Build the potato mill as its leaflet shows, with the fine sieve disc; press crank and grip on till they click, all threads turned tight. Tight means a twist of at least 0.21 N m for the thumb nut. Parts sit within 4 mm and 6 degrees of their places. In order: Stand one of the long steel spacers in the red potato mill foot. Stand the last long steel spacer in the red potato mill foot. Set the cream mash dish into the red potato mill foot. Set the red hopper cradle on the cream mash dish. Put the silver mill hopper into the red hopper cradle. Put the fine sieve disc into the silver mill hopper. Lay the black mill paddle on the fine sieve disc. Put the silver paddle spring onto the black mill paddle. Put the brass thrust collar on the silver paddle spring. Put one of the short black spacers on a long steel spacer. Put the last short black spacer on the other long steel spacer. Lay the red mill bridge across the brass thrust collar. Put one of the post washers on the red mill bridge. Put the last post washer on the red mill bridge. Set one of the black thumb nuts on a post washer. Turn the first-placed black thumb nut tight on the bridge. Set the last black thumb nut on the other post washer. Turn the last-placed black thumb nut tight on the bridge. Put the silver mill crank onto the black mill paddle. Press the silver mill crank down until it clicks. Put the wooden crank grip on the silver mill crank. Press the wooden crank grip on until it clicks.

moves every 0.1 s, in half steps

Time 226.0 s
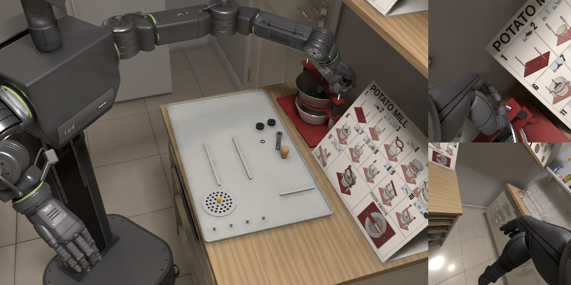C545 R437674358500600500584500445081t513490603i518589604m503590605r489590602l476588586e346649354 L600706513500600500401500485005t514474591i515451592m505462553r492465548l482466544e508657541

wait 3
L496498499
hold
L496498499
hold
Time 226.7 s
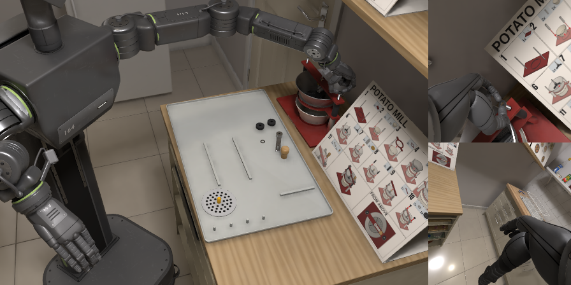C545 R437674358500600500584500445081t513490603i518589604m503590605r489590602l476588586e346649354 L600706512500600500401500485005t514474591i515451592m505462553r492465548l482466544e508657542

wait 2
L498500501
L498502501
L498506501
L498506501
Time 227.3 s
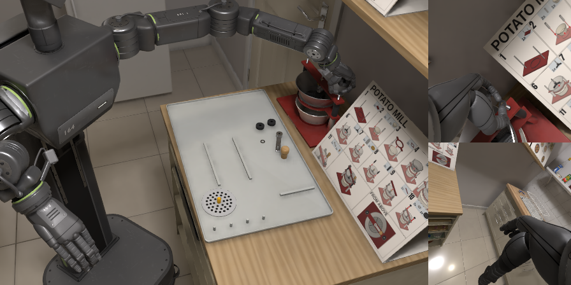C545 R437674358500600500584500445081t513490603i518589604m503590605r489590602l476588586e346649354 L600706512500600500401500485005t514474591i515451592m505462553r492465548l482466544e508657541

L498508499
L498508499
L496508499
hold
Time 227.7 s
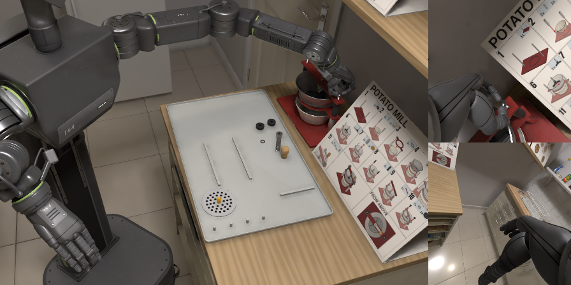C545 R437674358500600500584500445081t513490603i518589604m503590605r489590602l476588586e346649354 L600708512500600500401500485005t514474591i515451592m505462553r492465548l482466544e508658541

hold
L498500499
hold
hold
Lt501493497i501506498r499499499l500499499
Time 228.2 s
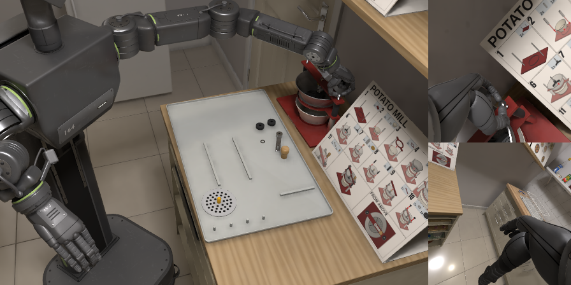C545 R437674358500600500584500445081t513490603i518589604m503590605r489590602l476588586e346649354 L600709512500600500401500485005t514474591i515451592m505462553r492465548l482466544e508658541

L496502501
L496508501
L498512499
L498514499
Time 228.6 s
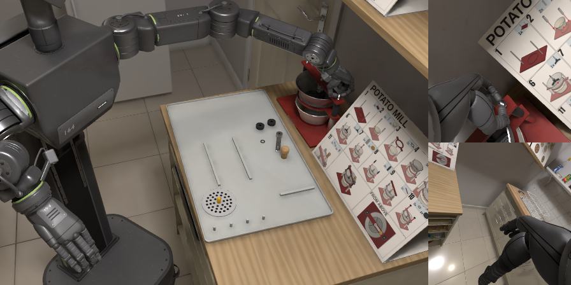C545 R437674358500600500584500445081t513490603i518589604m503590605r489590602l476588586e346649354 L600710512500600500401500485004t514473591i515451593m505462553r491465547l482465543e508659541

L500512500
L502510501
L501506502
L495504503
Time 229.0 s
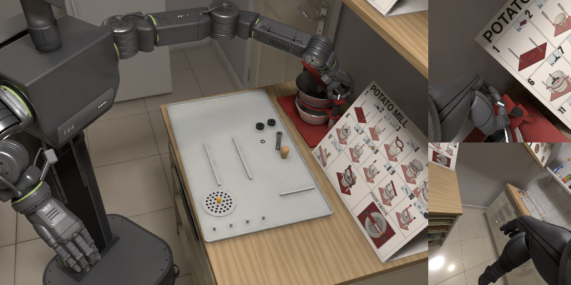C545 R437674358500600500584500445081t513490603i518589604m503590605r489590602l476588586e346649354 L600712512500600500401500485005t514474591i515451592m505462553r491465547l482465543e509659540

L493504502
L495504496
L499504496
L501504498
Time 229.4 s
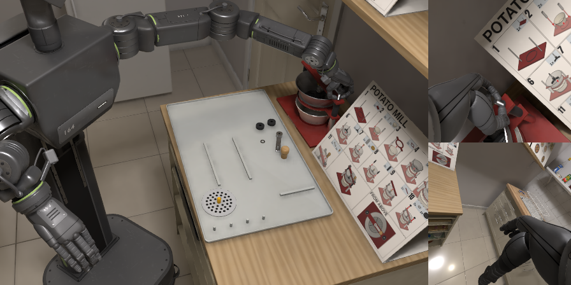C545 R437674358500600500584500445081t513490603i518589604m503590605r489590602l476588586e346649354 L600712512500600500401500485005t514474591i515451592m505462553r491465547l482465543e509659541

L499504502
L497502503
hold
L498502501
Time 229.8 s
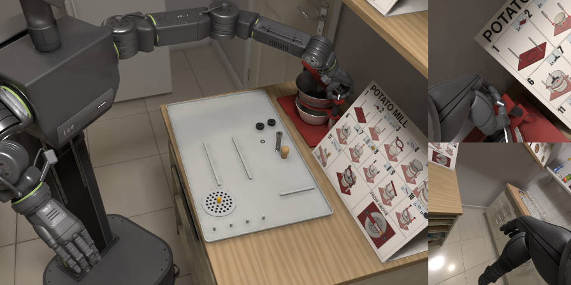C545 R437674358500600500584500445081t513490603i518589604m503590605r489590602l476588586e346649354 L600712512500600500401500485005t514474591i515451592m505462553r491465547l482465543e509660541

L498502499
hold
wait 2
Lt501496499i501503499
Lt500499500i500501500
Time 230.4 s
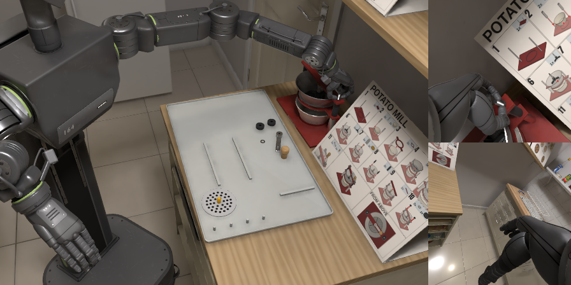C545 R437674358500600500584500445081t513490603i518589604m503590605r489590602l476588586e346649354 L600712512500600500401500485005t514474591i515451592m505462553r491465547l482465543e509660541

L498500499t500501500i500499500
L496498499t500502500i499498500
L494480500t500503500i499497500
L485462500t500504500i500496500
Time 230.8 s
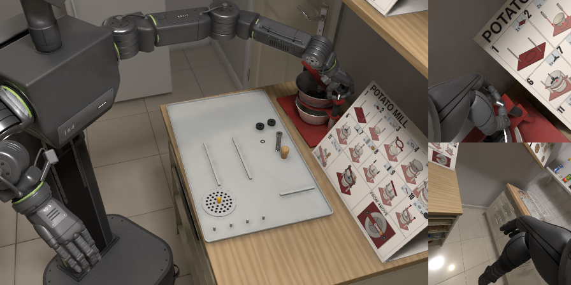C545 R437674358500600500584500445081t513490603i518589604m503590605r489590602l476588586e346649354 L600711512500600500401500485007t514476591i515450592m505462553r491465547l482465543e508659541

L457460496t500502500i499495500m500501503r500500501l500500501
L427472492m500501506r500501503l500501503
L399500491t500499500
L380524490m500500504
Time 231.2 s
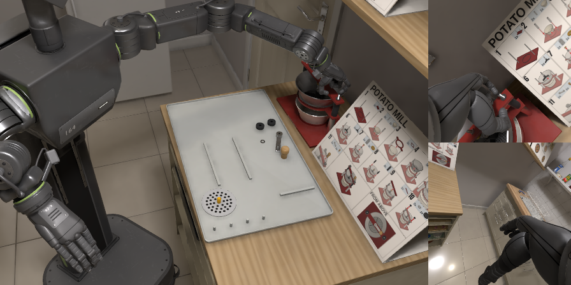C545 R438674358500600500583500445081t513490603i518589604m503590605r489590602l476588586e346649354 L593706511501600500401501485018t514478591i512430595m505463557r491465549l482466545e504657551

L366546488i503524495r500500502l500500501
L363564487i504535493l500500501
L379566487i501507498m500500502r500501503
L392576486t500499499i499498501l500500501
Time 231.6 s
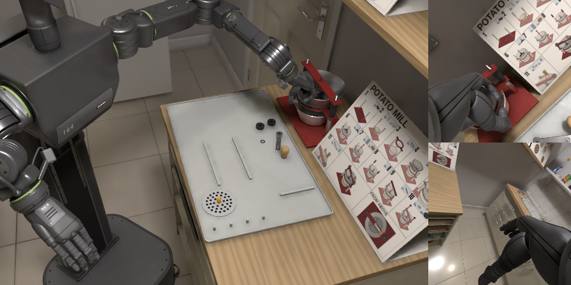C545 R436674359500600500584500445081t513490603i518589604m503590605r489590602l476588586e346649354 L568715509501600500401501485008t514477591i515449589m505463560r491466552l481466546e495658562

L398584486i499495502r500501503l501500501
L401586489t500500499m500500502
L409590491t500501500l500500501
L421588493r500499501l500500501
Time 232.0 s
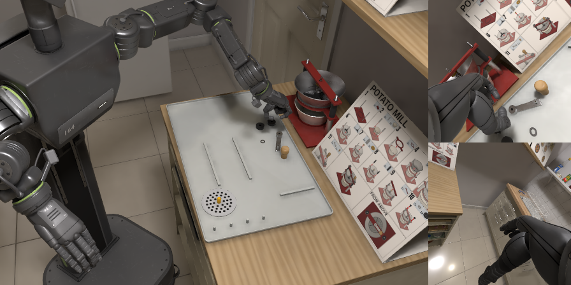C545 R437674358500600500584500445081t513490603i518589604m503590605r489590602l476588586e346649354 L551731507500600500401500485010t514476590i514444591m505464562r491467554l482466547e491660566

L446578493l500500501
L470562496l500500501
L488536499
L494516500500500500500
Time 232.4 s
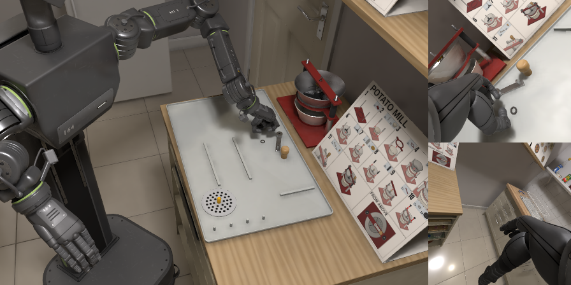C545 R437674358500600500584500445081t513490603i518589604m503590605r489590602l476588586e346649354 L544742506500600500401500485010t514477590i514444591m505464562r491466555l481466548e492663564

hold
hold
hold
L500512500t500503500i500497500e508500492
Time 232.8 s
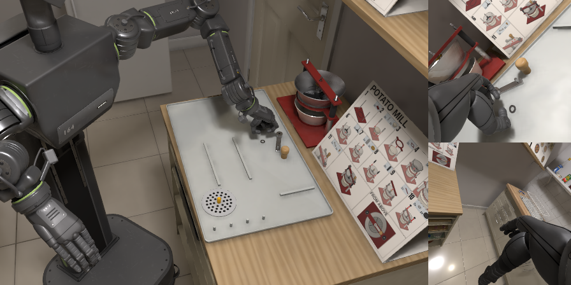C545 R437674358500600500584500445081t513490603i518589604m503590605r489590602l476588586e346649354 L543743507500600500401500485010t514477590i514444591m505464562r491466555l481466549e492663564

L500526500e511502489
L499538502
L499542502
L499536502
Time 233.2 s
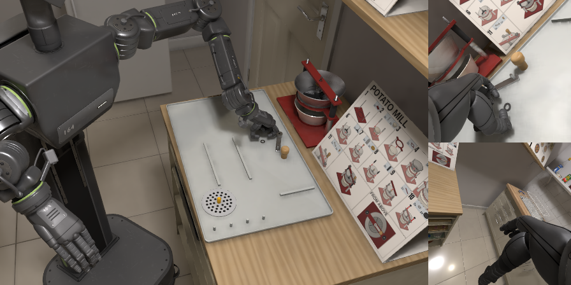C545 R437674358500600500584500445081t513490603i518589604m503590605r489590602l476588586e346649354 L544749507500600500401500485014t514479590i514441591m505464563r491466555l481466549e494665562

L498528501
hold
L498506501
hold
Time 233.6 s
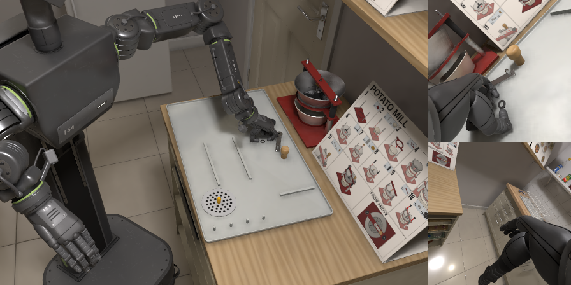C545 R437674358500600500584500445081t513490603i518589604m503590605r489590602l476588586e346649354 L544753507500600500401500485014t514479590i514441591m505464563r491466555l481466549e495666561

hold
Li499500501
hold
L499500502
hold
Li500499501
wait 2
Lt500496500i500505500l501501501
hold
L498498501t500496500l501501501
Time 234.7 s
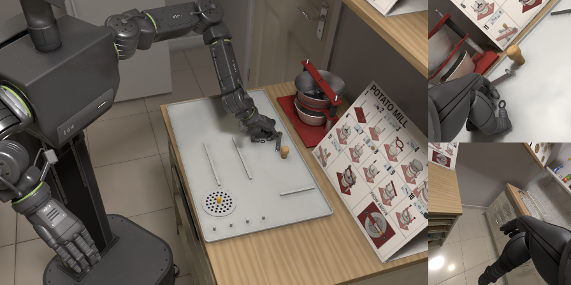C545 R437674358500600500584500445081t513490603i518589604m503590605r489590602l476588586e346649354 L544753507500600500401500485010t514477590i515445591m505464563r491466555l482467549e495666561

Lt500497500i500505500
L498498499i500504500
Lt500498500i500505500
Lt500498500i500505500
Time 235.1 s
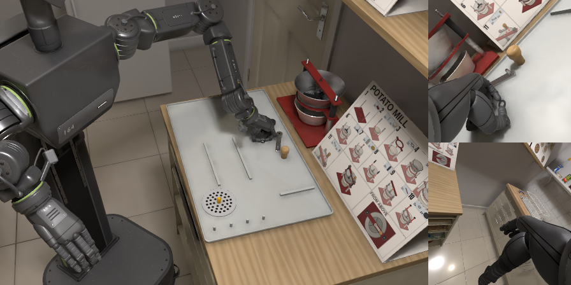C545 R437674358500600500584500445081t513490603i518589604m503590605r489590602l476588586e346649354 L544753507500600500401500485004t514474590i515450591m505464563r491466555l482467550e495666561

Lt500497500i500505500
Lt500500499i500501499
Lt501496497i501503497m500500498r500500498l500500499
Lt501495497i501505497m500500497l500500498
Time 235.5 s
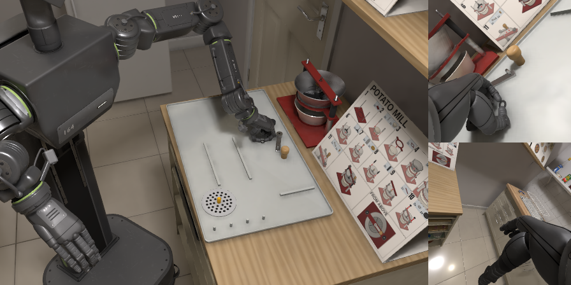C545 R437674358500600500584500445081t513490603i518589604m503590605r489590602l476588586e346649354 L544753507500600500401500485004t514474590i515451592m506463562r491466555l482467550e495666561

Lr500500497l501500498
Lt500494498i501506498m500500497l501500498
Li501506497m500500497r500500498l501500498
L499490502r500500498l500500498
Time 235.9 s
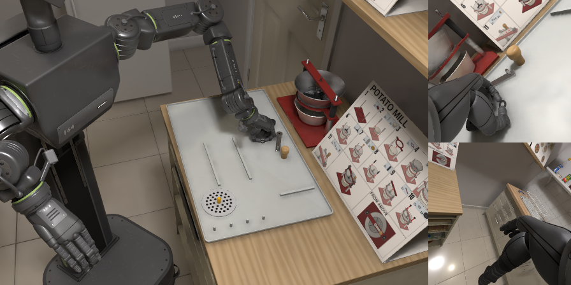C545 R437674358500600500584500445081t513490603i518589604m503590605r489590602l476588586e346649354 L544753507500600500401500485004t514474590i515451592m506463558r492466552l483467547e495666561

L499480502t501493497m500500497r500500498l500500498
L499460502
L501440504m500500497r500500498l500499498
L506412510
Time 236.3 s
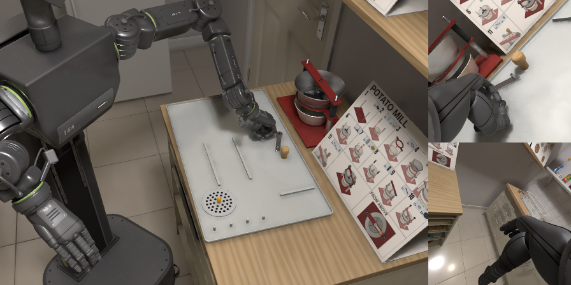C545 R437674358500600500584500445081t513490603i518589604m503590605r489590602l476588586e346649354 L544747507500600500401500485004t515474590i515451592m506463555r492466550l482467545e493664563

L513392522
L523382536m500499499r500499498l500499499
L532384550
L543394564
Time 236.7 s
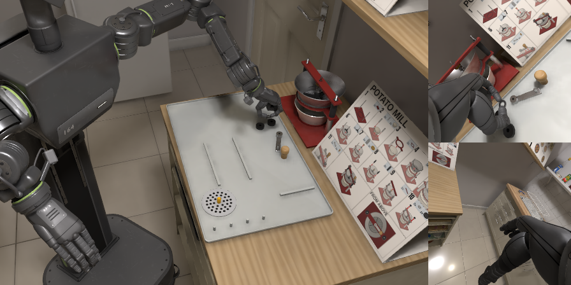C545 R437674358500600500584500445081t513490603i518589604m503590605r489590602l476588586e346649354 L548727512500600500401500485005t515474590i515451592m506463553r492466548l482466543e486658570

L551406577
L557420584
L564430592
L568442598
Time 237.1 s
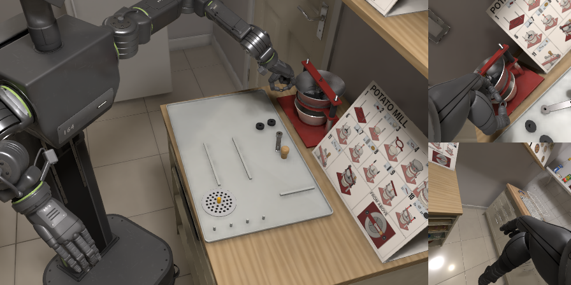C545 R437674358500600500584500445081t513490603i518589604m503590605r489590602l476588586e346649354 L559712527500600500401500485005t515474590i515451592m506462553r492465548l482465543e480655575

L569452602
L571464605
L572474607
L571486605
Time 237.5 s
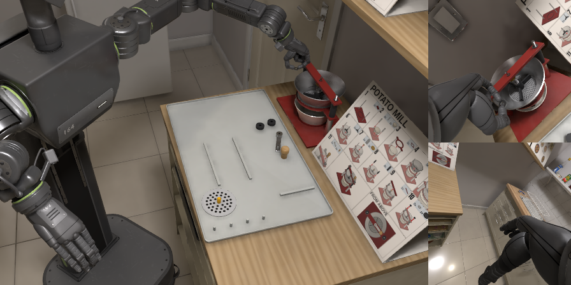C545 R437674358500600500584500445081t513490603i518589604m503590605r489590602l476588586e346649354 L572704546499600499401499485005t515474590i515451592m506462553r492465548l482465543e481654574

L566496599
L553506579
L536512556
L519510530
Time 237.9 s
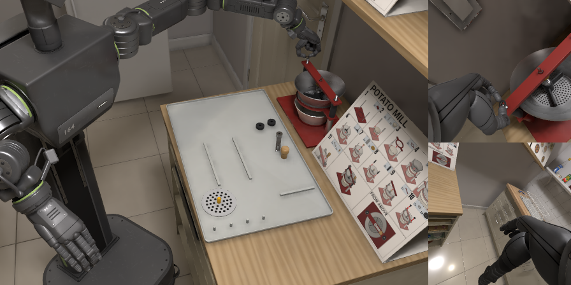C545 R437674358500600500584500445081t513490603i518589604m503590605r489590602l476588586e346649354 L583705560499600499401499485005t515474590i515451592m506462553r492465548l482465543e486656571

hold
L499500502
L498500499
hold
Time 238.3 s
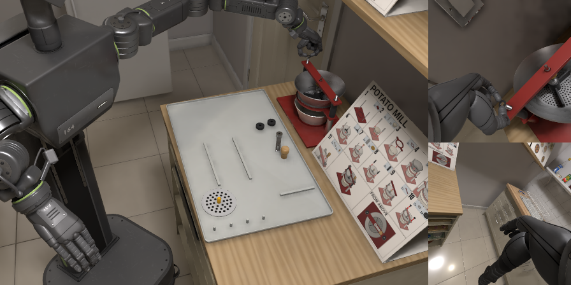C545 R437674358500600500584500445081t513490603i518589604m503590605r489590602l476588586e346649354 L584706562500600500401500485005t515474590i515451592m506462553r492465548l482465543e487656570

hold
L496500501
L496504501
L496506501
L496506499
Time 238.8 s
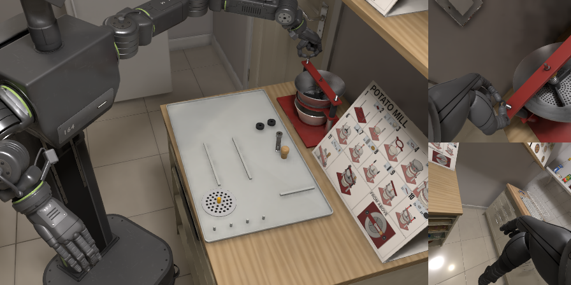C545 R437674358500600500584500445081t513490603i518589604m503590605r489590602l476588586e346649354 L584707562500600500401500485005t515474590i515451592m506462553r492465548l482465543e487656570

L498506499
L498508499502500501500
L498508499
L496506499
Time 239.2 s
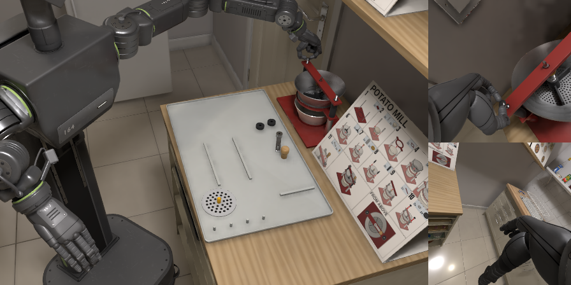C545 R437674358500600500584500445081t513490603i518589604m503590605r489590602l476588586e346649354 L584708562500600501401500485005t515474590i515451592m506462553r492465548l482465543e487656570

L496504499
hold
hold
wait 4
L496496499
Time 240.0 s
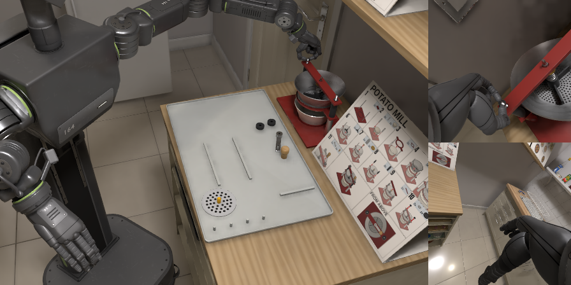C545 R437674358500600500584500445081t513490603i518589604m503590605r489590602l476588586e346649354 L584709562500600501401500485005t515474590i515451592m506462553r492465548l482465543e487656570

hold
hold
L496502499
L496510499
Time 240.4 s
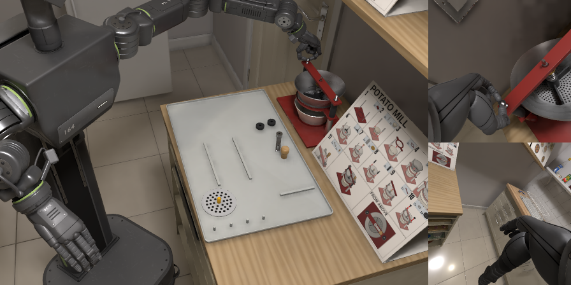C545 R437674358500600500584500445081t513490603i518589604m503590605r489590602l476588586e346649354 L584709562500600501401500485004t515474590i515451592m506462553r492465548l482465543e487656570

L496514499
L498514499t500494497m500500499r500499499
L500510500
L501508502
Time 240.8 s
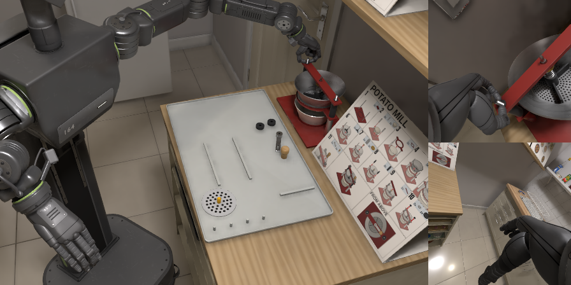C545 R437674358500600500584500445081t513490603i518589604m503590605r489590602l476588586e346649354 L584712562500600501401500485005t515474590i515451592m506462552r492465547l482465543e487657569

L497504503
L493504502
L492502498
L495502495
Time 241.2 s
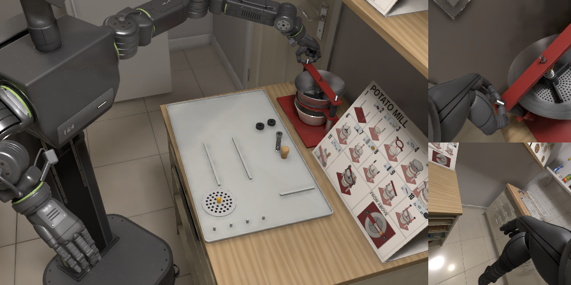C545 R437674358500600500584500445081t513490603i518589604m503590605r489590602l476588586e346649354 L584712562500600501401500485004t515473590i515450591m506462552r492464547l482465543e487657569

L499502498
L502502501
L499502502
L495502503
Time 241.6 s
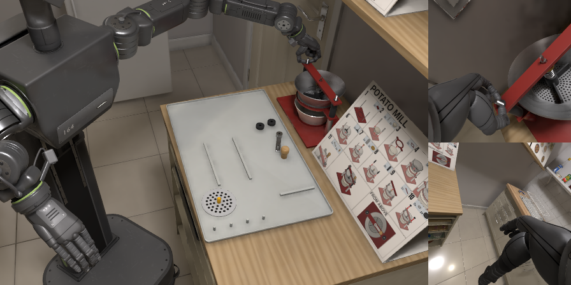C545 R437674358500600500584500445081t513490603i518589604m503590605r489590602l476588586e346649354 L584712562500600501401500485005t514474590i515451591m506462552r492464547l482465543e488657569

L496502501
hold
hold
L498502499
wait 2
Lt500497499i501504499
L498500499t500499500i500501500
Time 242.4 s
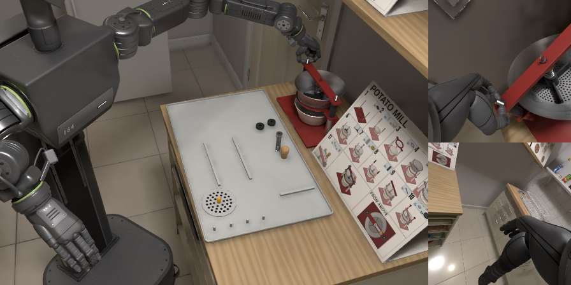C545 R437674358500600500584500445081t513490603i518589604m503590605r489590602l476588586e346649354 L584712562500600501401500485005t515474590i515451591m506462552r492464547l482465543e487657569

Lt500501500i500499500
L496496499t500502500i500498500
L494480498t500503500i500497500
L490460493500502500500t500504500i499496500
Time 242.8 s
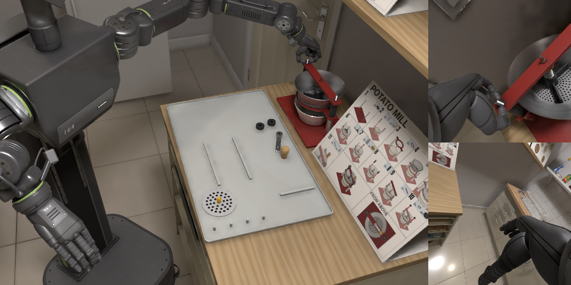C545 R437674358500600500584500445081t513490603i518589604m503590605r489590602l476588586e346649354 L584711562500600501401500485007t514476590i515449591m506462552r492464547l482465543e487657570

L473448476500514500500t500501500i499496500m500501504r500502502l500501503
L455452459500526500500m500502506r500501505
L443468445500536500500m500501507r500501504
L437484441498542499500m500500505l501502503
